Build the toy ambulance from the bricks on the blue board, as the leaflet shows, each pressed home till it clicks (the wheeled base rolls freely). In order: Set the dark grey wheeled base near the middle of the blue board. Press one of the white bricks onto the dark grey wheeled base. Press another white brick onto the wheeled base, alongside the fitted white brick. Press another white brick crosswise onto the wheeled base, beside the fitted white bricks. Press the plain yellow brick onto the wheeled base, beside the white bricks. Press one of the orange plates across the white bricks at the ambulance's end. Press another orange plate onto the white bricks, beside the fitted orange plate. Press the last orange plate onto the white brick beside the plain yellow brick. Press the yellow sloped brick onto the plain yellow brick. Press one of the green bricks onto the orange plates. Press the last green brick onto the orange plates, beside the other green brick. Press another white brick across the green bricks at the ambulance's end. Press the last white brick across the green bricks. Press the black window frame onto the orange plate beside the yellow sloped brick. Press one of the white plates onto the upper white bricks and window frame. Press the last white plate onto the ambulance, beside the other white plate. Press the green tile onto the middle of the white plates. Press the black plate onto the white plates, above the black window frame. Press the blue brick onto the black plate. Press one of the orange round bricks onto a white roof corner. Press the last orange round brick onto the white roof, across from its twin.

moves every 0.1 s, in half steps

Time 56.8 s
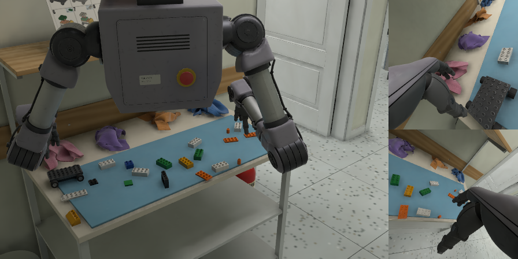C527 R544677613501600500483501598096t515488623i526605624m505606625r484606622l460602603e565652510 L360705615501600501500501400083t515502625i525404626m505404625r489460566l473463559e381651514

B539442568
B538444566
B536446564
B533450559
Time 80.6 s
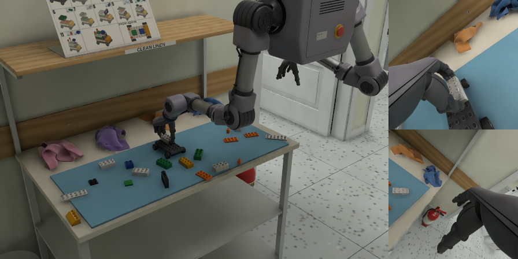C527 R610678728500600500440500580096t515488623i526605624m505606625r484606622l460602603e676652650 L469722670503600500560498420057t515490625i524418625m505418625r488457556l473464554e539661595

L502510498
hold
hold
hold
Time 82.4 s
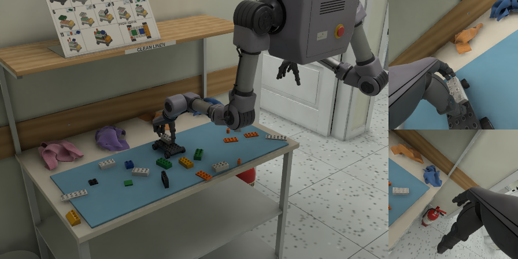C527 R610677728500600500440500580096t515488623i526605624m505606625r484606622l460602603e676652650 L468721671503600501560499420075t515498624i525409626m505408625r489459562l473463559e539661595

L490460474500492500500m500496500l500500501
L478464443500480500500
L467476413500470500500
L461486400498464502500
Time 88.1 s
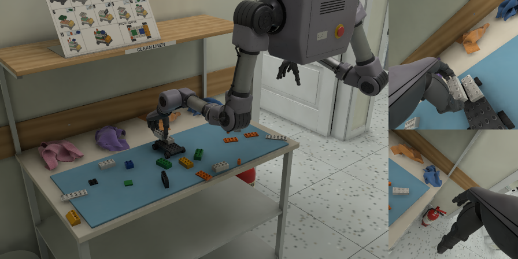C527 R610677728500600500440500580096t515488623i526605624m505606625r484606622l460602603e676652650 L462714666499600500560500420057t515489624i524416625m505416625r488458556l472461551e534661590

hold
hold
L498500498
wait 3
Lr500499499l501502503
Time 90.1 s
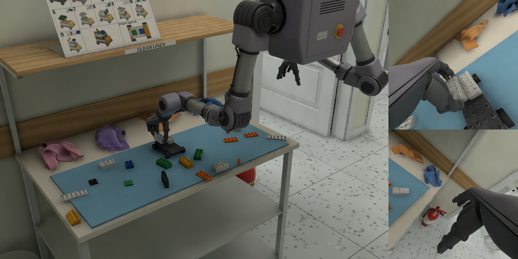C527 R610677728500600500440500580096t515488623i526605624m505606625r484606622l460602603e676652650 L462719665501600499560499420057t515489624i524416625m505416625r488457556l473463554e534661591

L502512502
L502506502
L502506500
L500504500
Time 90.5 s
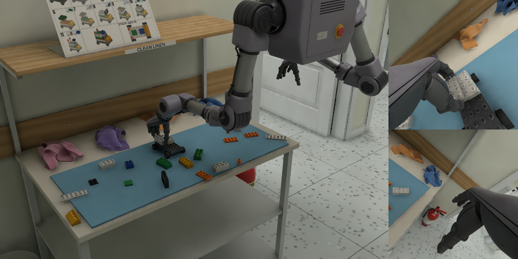C527 R610677728500600500440500580096t515488623i526605624m505606625r484606622l460602603e676652650 L462721666501600499560499420057t515489624i524416625m505416625r488457556l473463554e534661591

L500504500
hold
hold
hold
L500504500
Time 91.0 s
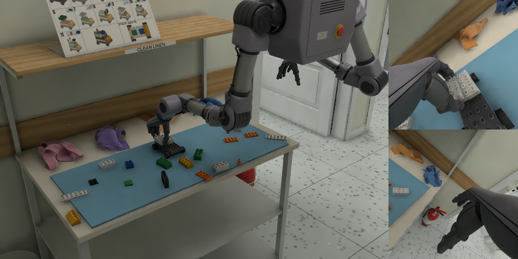C527 R610677728500600500440500580096t515488623i526605624m505606625r484606622l460602603e676652650 L462721666500600499560499420057t515489624i524416625m505416625r488457556l473463554e534661592

L500506500
L503510496498500500500
L507518493498500498500
L510524492496500497500
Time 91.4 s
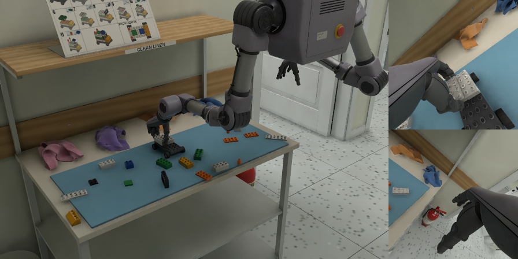C527 R610677728500600500440500580096t515488623i526605624m505606625r484606622l460602603e676652650 L462721666500600499560499420057t515489624i524416625m505416625r488457556l473463554e534661592

L510528490
L512532488
L512530488497500495500
L512530488
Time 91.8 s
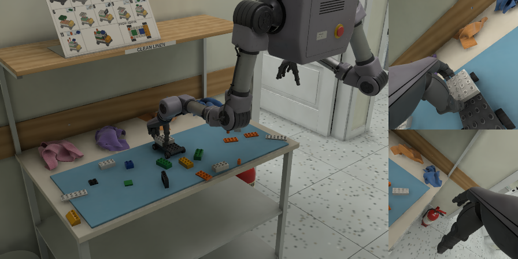C527 R610677729500600500440500580096t515488623i526605624m505606625r484606622l460602603e676652650 L462722665501600499560499420057t515490624i524417625m505417624r488457556l473463554e534661592

hold
L508520491498500500500
L505510497500500500500
L503510496
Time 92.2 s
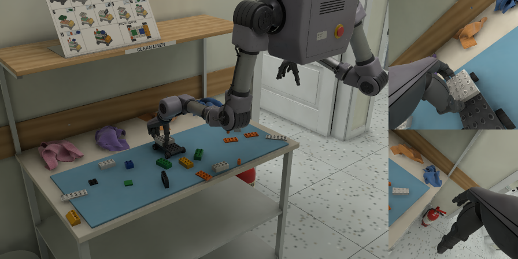C527 R610678728500600500440500580096t515488623i526605624m505606625r484606622l460602603e676652650 L462722665501600499560499420057t515490624i524418625m505418624r488457556l473463554e534661592

hold
L503510496
hold
Lt503470494i499514498m500515497
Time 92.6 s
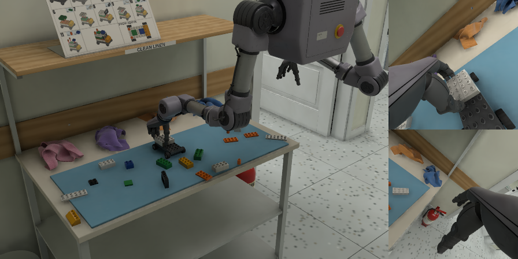C527 R610677728500600500440500580096t515488623i526605624m505606625r484606622l460602603e676652650 L462722666501600499560499420057t515490624i524417625m505417624r488457556l473463554e534661592

L502506498t501490500i500505500m500505500
L500502500500500500500t500501500i500499500m500500501
Lm500499500
L500502500i500499500
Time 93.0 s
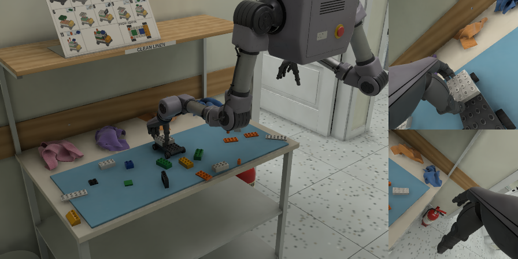C527 R610677728500600500440500580096t515488623i526605624m505606625r484606622l460602603e676652650 L462722666501600499560499420061t515492624i524416625m505416625r488457556l473463554e534661592

Lt500499500i500499500m500499499
Lt500502500i500497500m500497500
Lt500506500i501493500m500493500r500501503l500500502
Lt500508500i501492501m500491501r500503506l500500503
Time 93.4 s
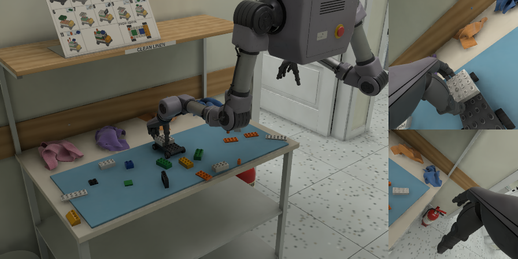C527 R610677728500600500440500580096t515488623i526605624m505606625r484606622l460602603e676652650 L462722665501600499560499420065t515493624i524414625m505414624r488457556l473463555e534661592

Lt500504500i500495500m500494500r500503507l500499504
L500496500t500500501i500500501m500499500r500502506
L500482500t500501500i500498500m500498500r500500504
L502466498500502500500t500504500i500496500m500496500r500500503l500500501
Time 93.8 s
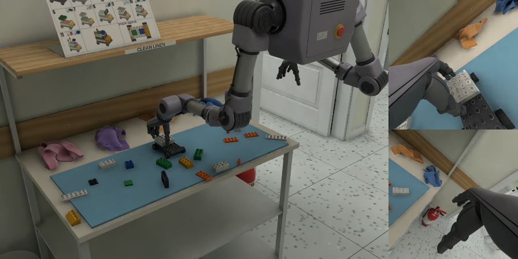C527 R610677728500600500440500580096t515488623i526605624m505606625r484606622l460602603e676652650 L462722666501600499560499420076t515498625i525408626m505407625r489460563l473463559e534661592

L514462490500512500500i500497500
L530466481500524500500m500499500
L543480473500534500500
L548488470500538500500
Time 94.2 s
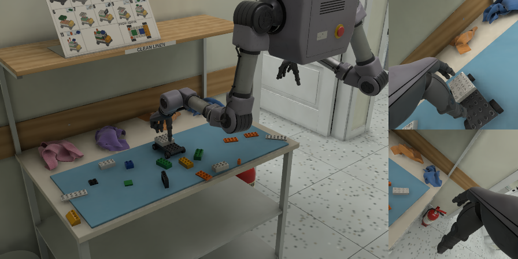C527 R610677728500600500440501580096t515488623i526605624m505606625r484606622l460602603e676652651 L468714662500600499548499412083t515502624i525405626m505404625r489460566l473463559e536661585

L548494470500540498500
L548496470500540498500
L550498468500540498500
L552500469500540498500
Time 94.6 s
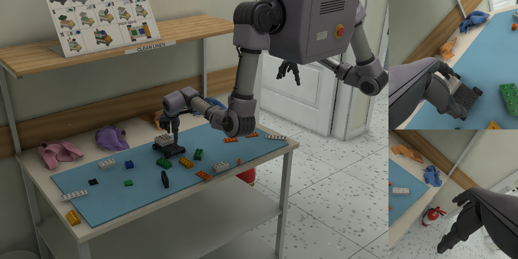C527 R610677728500600500440500580096t515488623i526605624m505606625r484606622l460602603e676652651 L477713656500600499521499402083t515503624i525405626m505404625r489460566l473463559e537660575

L550502468500540498500
L548502468500540500500
L550502468500542500500
L550502468500540498500
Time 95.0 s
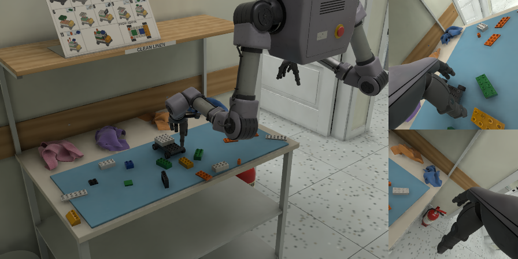C527 R610677728500600500440501580096t515488623i526605624m505606625r484606622l460602603e676652651 L488713649499600499493499400083t515503624i525405626m505404625r489460566l473463559e538658566

L550502470500540498500
L548504468500540498500
L548504470500540498500
L550506468500540498500
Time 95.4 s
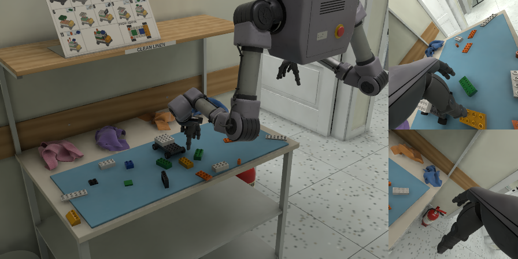C527 R610677728500600500440500580096t515488623i526605624m505606625r484606622l460602603e676652650 L498714643499600500465499406083t515503624i525405626m505404625r489460566l473463559e538656560

L550506470500540498500
L550506468498540500500
L548506470500540500500
L548508470500538498500
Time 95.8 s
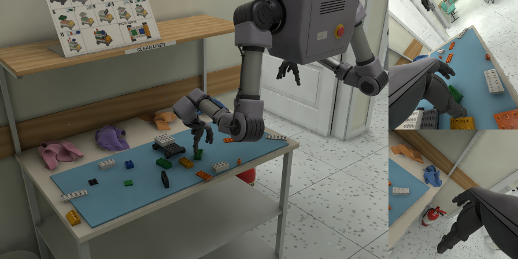C527 R610677728500600500440500580096t515488623i526605624m505606625r484606622l460602603e676652650 L508715637499600500440499420083t515503624i525405626m505404625r489460566l473463559e542655558

L548510470498538498500
L548510470498538498500
L543512475500534500500
L537512476500530500500
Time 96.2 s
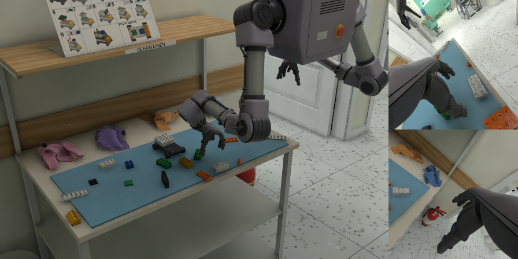C527 R610677728500600500440500580096t515488623i526605624m505606625r484606622l460602603e676652650 L518717631499600500421500439083t515503624i525405626m505404625r489460566l473463559e547656558

L527514483500522500500
L516514489498514498500
L509510495
L502504500500502500500
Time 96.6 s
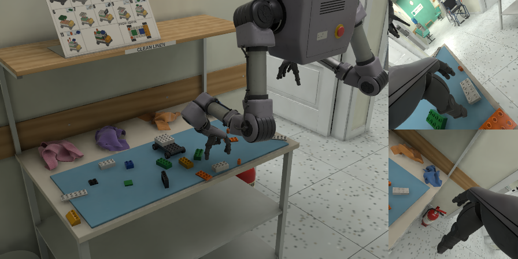C527 R610677728500600500440500580096t515488623i526605624m505606625r484606622l460602603e676652650 L522719628500600500415500448083t515503624i525405626m505404625r489460566l473463559e551656559

hold
hold
L506506489
L512514478
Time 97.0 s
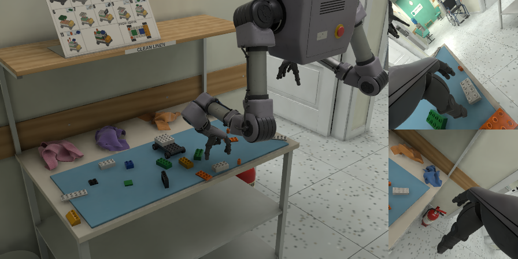C527 R610677728500600500440500580096t515488623i526605624m505606625r484606622l460602603e676652650 L522720628500600500415500448083t515503624i525405626m505404625r489460566l473463559e551656559

L515524474
L512528480
L506532487
L504530491
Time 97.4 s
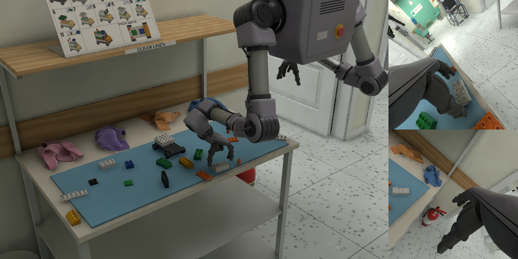C527 R610677728500600500440500580096t515488623i526605624m505606625r484606622l460602603e676652650 L525725623500600500415500448083t515503624i525405626m505404625r489460566l473463559e553655556

L503526496
L502518500500502500500
L500512500
hold
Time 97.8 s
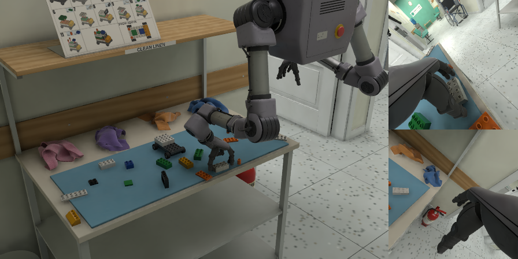C527 R610677728500600500440500580096t515488623i526605624m505606625r484606622l460602603e676652650 L525729623500600500414500449083t515503624i525405626m505404625r489460566l473463559e553655558

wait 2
L500500502t500498500i500501500m500502500
Lt500494500i500504500m500506500
L500500502t500491500i499508500m500509500
Lt500489500i499510500m500511500
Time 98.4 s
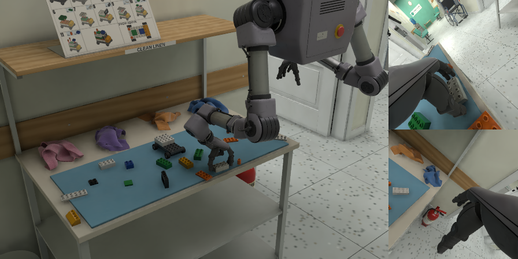C527 R610677728500600500440500580096t515488623i526605624m505606625r484606622l460602603e676652650 L525730623500600500414500449076t515499624i525407626m505408625r489460566l473463559e553655558

Lt500489500i499510500m500511500
L498496500t500489500i499510500m500511500
L498484502t500499500i500499500m500501500
L491468505t501485499i500504500m500505499r500500499l500500499
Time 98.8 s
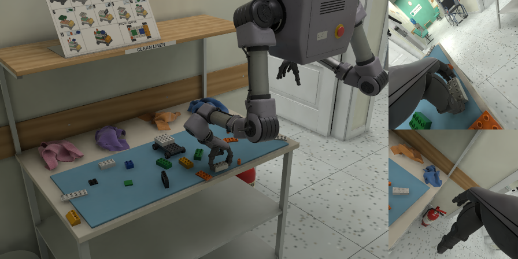C527 R610677728500600500440500580096t515488623i526605624m505606625r484606622l460602603e676652650 L525729623500600500414500449060t515492624i524417626m505417626r489460566l473463559e553655558

L473456517500498500500t502470495i499511499m500511497r500500497l500500497
L449452534500496500500t503461492i499518498m500518496
L428456550500496500500t502463492r500500497
L417462556500496500500t503462491i498521497m500521495r500500497l500500498
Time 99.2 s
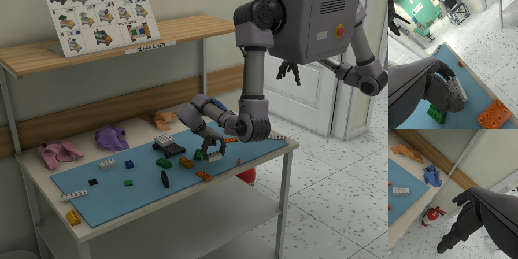C527 R610677728500600500440500580096t515488623i526605624m505606625r484606622l460602603e676652650 L516719629500600500415500447058t515489624i524416626m505416625r489460563l473463556e544656559

L412468560500494500500l500500498
L410474559500494500500r500500497l500500498
L412478562500494500500r500499497l500499498
L412482562500494500500
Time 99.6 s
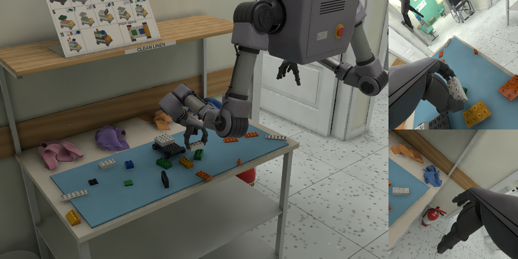C527 R610677728500600500440500580096t515488623i526605624m505606625r484606622l460602603e676652650 L497714641500600500417500444058t514489624i524417626m505417625r489460559l473462554e528658571

L412488560500494500500
L415492556500496500500t505462490r500499498l500499498
L424496551500496502500
L437502546500496502500
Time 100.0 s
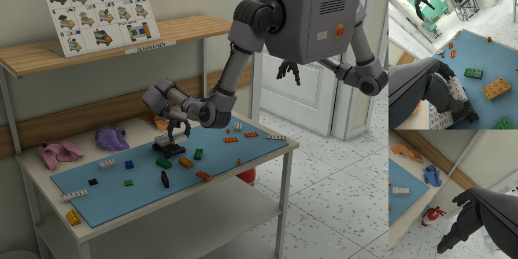C527 R610677728500600500440500580096t515488623i526605624m505606625r484606622l460602603e676652650 L480712653500600500419500441057t515489624i524416626m505417625r488458557l473461552e515656586

L456510531r500499499l500499499
L474512518
L488510508
hold
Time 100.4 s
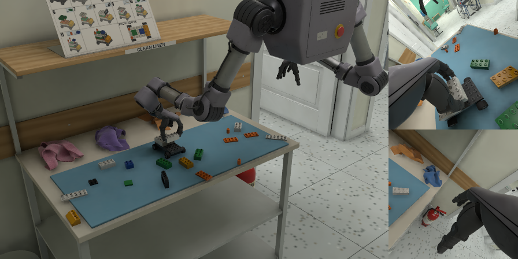C527 R610677728500600500440500580096t515488623i526605624m505606625r484606622l460602603e676652650 L474714658500600500420500440057t515489624i524416626m505417625r488457556l472460551e511654594

hold
hold
L500500500500498500500i498520497l501502502
hold
Ll501502502
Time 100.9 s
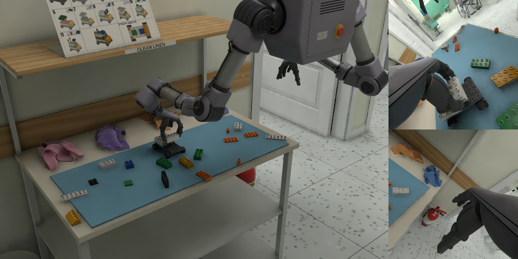C527 R610677728500600500440500580096t515488623i526605624m505606625r484606622l460602603e676652650 L474714658500600500420500439057t515489624i524416626m505417625r488457556l473462552e512654594

Ll500502502
hold
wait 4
L498506500502502500500
L494514497502504500500
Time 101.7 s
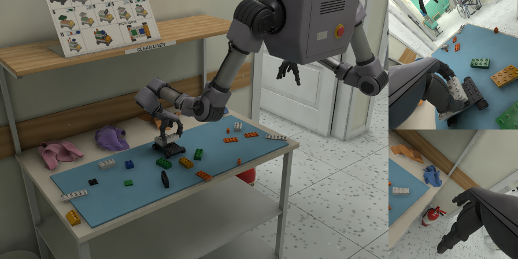C527 R610677728500600500440500580096t515488623i526605624m505606625r484606622l460602603e676652650 L474715658500600500420500440057t515489624i524416626m505417625r488457556l473464554e511654594

L494524497500504500500
L498528500
L499522504
L497514504
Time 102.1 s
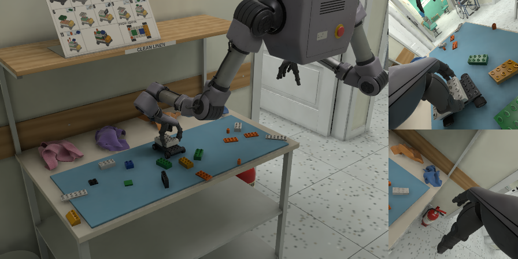C527 R610677728500600500440500580096t515488623i526605624m505606625r484606622l460602603e676652650 L473720658500600500419500441057t515489624i524416626m505417625r488457556l473464554e511654597

L498506502
L500504500
L500506500
L500506500
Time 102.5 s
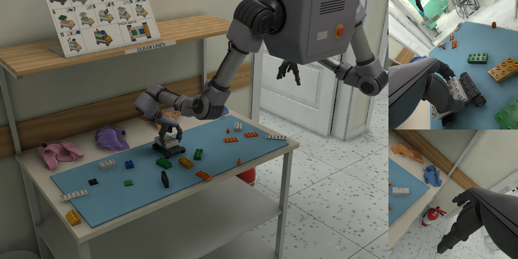C527 R610677728500600500440500580096t515488623i526605624m505606625r484606622l460602603e676652650 L473721658500600500419500441057t515489624i524417626m505417625r488457556l473464554e511654597

hold
hold
hold
hold
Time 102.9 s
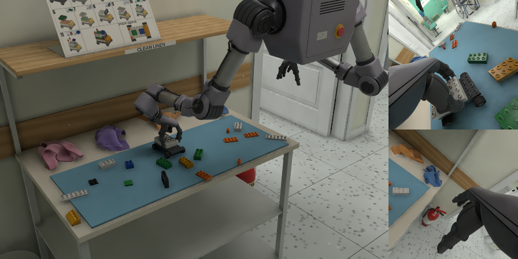C527 R610677728500600500440500580096t515488623i526605624m505606625r484606622l460602603e676652650 L473721658500600500419500441057t515489624i524417626m505417625r488457556l473464554e511654598

hold
hold
L500502500
L500504502498500498500
L500510500
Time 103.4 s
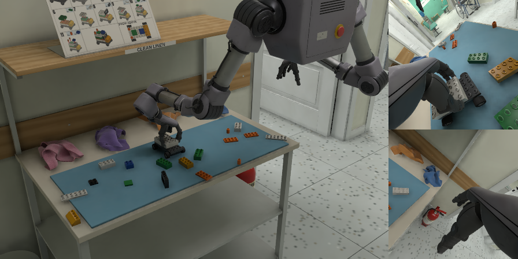C527 R610677728500600500440500580096t515488623i526605624m505606625r484606622l460602603e676652650 L473721658500600500419500441057t515489624i524417626m505417625r488457556l473464554e511654598

L503516496
L508520491498500500500
L510524490
L510526490496500497500
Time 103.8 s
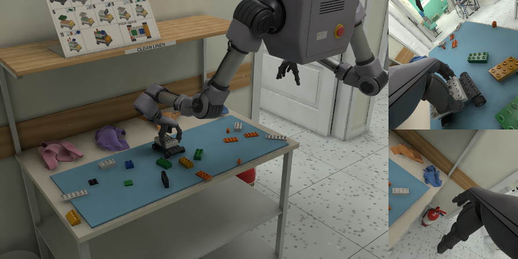C527 R610677728500600500440500580096t515488623i526605624m505606625r484606622l460602603e676652650 L473722658500600500419500441057t515489624i524417625m505417625r488457556l473464554e511654598

L510528490
hold
L508522491
L505514493498500500500
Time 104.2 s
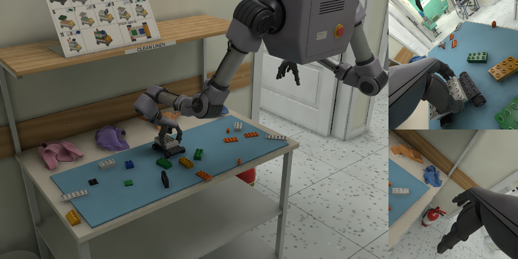C527 R610677729500600500440500580096t515488623i526605624m505606625r484606622l460602603e676652650 L473722658501600499419500441057t515489624i524417625m505417625r488457556l473464554e511653599

L503508496500500500500
L503506496
hold
hold
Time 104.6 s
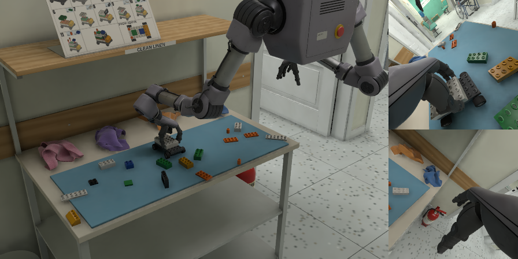C527 R610677728500600500440500580096t515488623i526605624m505606625r484606622l460602603e676652650 L473722658501600499419500442057t515489624i524417625m505417625r488457556l473464554e511654599

L500508498
hold
hold
hold
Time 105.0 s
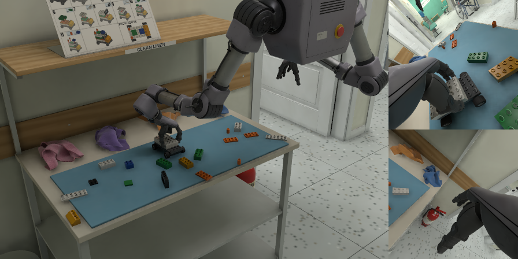C527 R610677728500600500440500580096t515488623i526605624m505606625r484606622l460602603e676652650 L473722658501600499419500442057t515489624i524417625m505417625r488457556l473464554e511653599

L501504496t503470494i499515498m500515497
L500500498t501490500i500505500m500505500
Lt500501500i500499500m500500501
Lm500499500
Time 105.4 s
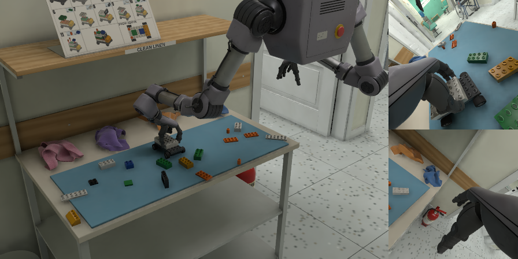C527 R610677728500600500440500580096t515488623i526605624m505606625r484606622l460602603e676652650 L473722658501600499419500442060t515491624i524416625m505416625r488457556l473464554e511653599

hold
Lt500501500i500499500m500500499
Lt500502500i500498500m500498500
Lt500507500i501494500m500494500r500501503l500500502
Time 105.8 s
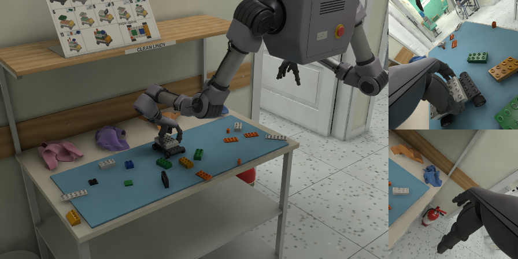C527 R610677728500600500440500580096t515488623i526605624m505606625r484606622l460602603e676652650 L473722658501600499419500441063t515493624i524414625m505415625r488457556l473464554e510653599

Lt500507500i501492500m500490500r500502506l500499503
Lt500504500i500495500m500494500r500502508l500499504
Lt500500501i500499500m500499500
L500488500t500502500i500498500m500498500r500500504
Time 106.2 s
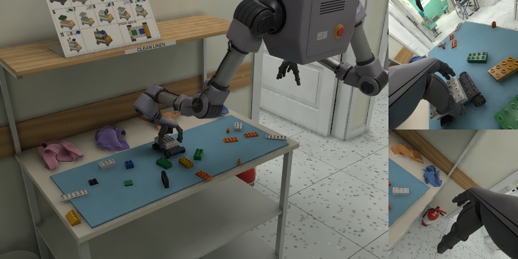C527 R610677728500600500440500580096t515488623i526605624m505606625r484606622l460602603e676652650 L473722658501600499419500441077t515498624i525407625m505407625r489460562l473463558e510653599

L500472500t500504500i500496500m500496500l500500501
L501464494500492500500i500497500m500497500r500500502
L504468487500480500500
L508476479500470500500
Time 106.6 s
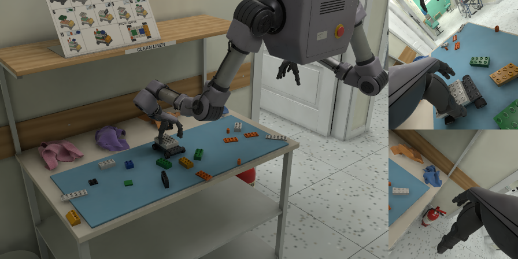C527 R610677728500600500440500580096t515488623i526605624m505606625r484606622l460602603e676652651 L473716658501600499421500439083t515502624i525404625m505404625r489460566l473463559e511654593

L512484478500466500500
L512492478500464500500
L510496475500462500500
L511498473502462500500
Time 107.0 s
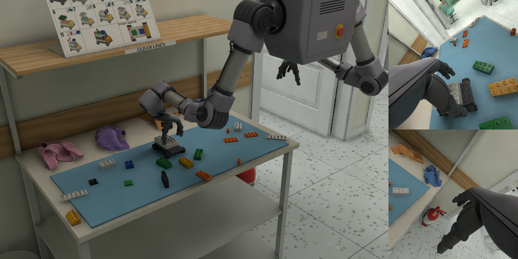C527 R610677728500600500440500580096t515488623i526605624m505606625r484606622l460602603e676652651 L475713652501600499442499419083t515502624i525404625m505404625r489460566l473463559e515655579

L511496473502462500500
L511498473500462500500
L510498475500462500500
L512500476502462500500
